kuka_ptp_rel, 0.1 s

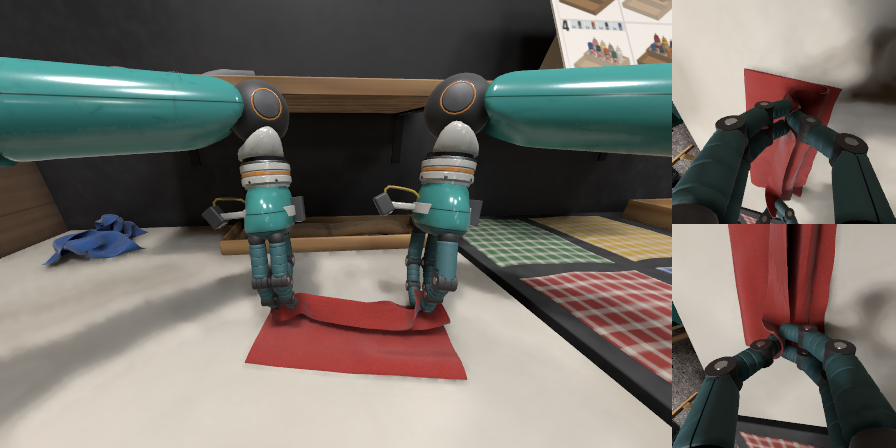R joints 67 48 -56 95 89 -95 65, 426 -146 49, -24 12 -96, 96 -12 -25, 0, tips 0 -8 145, 12 4 147, -12 2 147. L joints 76 30 -62 78 87 -96 -125, 448 42 44, -26 -7 -96, 96 -11 -25, 0, tips 0 11 145, 12 0 146, -12 0 146. Torso joints 478. Base. Head -5 22. Camera 201 -8 250, 92 -8 -38, -9 -100 0

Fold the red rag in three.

R: PTP_REL {A1 0.04, A2 -0.23, A3 -0.11, A4 -0.01, A5 0.53, A6 -0.63, A7 0.18}
L: PTP_REL {A1 -0.16, A2 -0.02, A3 0.00, A4 0.19, A5 0.43, A6 -0.53, A7 0.34}
L: GRIP(0.3)
